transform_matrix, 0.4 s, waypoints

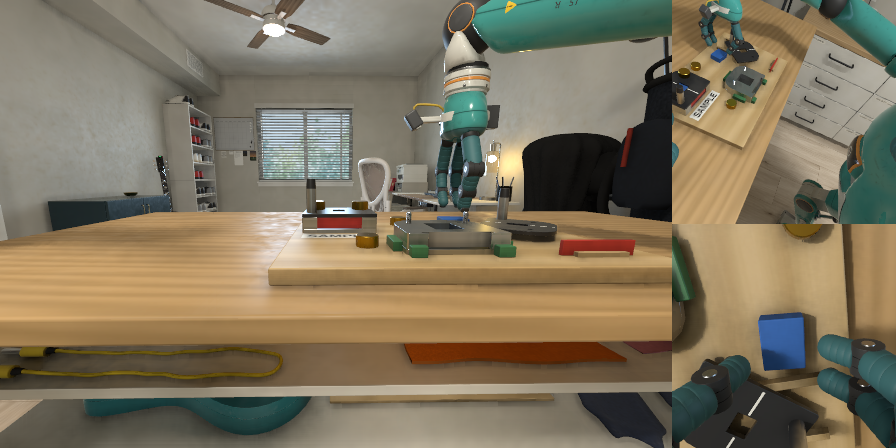R 612 -85 61, 1 0 -100, 100 9 1, 41, tips 0 -29 145, 12 28 147, -12 28 147. L 299 268 323, 29 -84 -46, -86 -44 27, 126, tips 0 75 145, 12 -74 147, -12 -74 147. Base. Camera 180 18 90, 97 19 -17, 19 -98 0
right matrix: -0.094 0.995 0.015 0.612 0.996 0.094 0.001 -0.085 -0.001 0.015 -1.000 0.061; gripper: 0.041; thumb: 0.000 -0.029 0.145; index: 0.012 0.028 0.147; middle: -0.012 0.028 0.147
left matrix: 0.429 -0.856 0.289 0.299 -0.320 -0.444 -0.837 0.268 0.845 0.267 -0.464 0.323; gripper: 0.126; thumb: 0.000 0.075 0.145; index: 0.012 -0.074 0.147; middle: -0.012 -0.074 0.147
base: 0.000 0.000 0.000

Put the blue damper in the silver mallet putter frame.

right matrix: -0.120 0.993 0.003 0.614 0.993 0.120 -0.004 -0.085 -0.004 0.002 -1.000 0.037; index: 0.012 0.029 0.146; middle: -0.012 0.029 0.146
left matrix: 0.429 -0.856 0.289 0.299 -0.320 -0.443 -0.837 0.268 0.845 0.267 -0.464 0.323
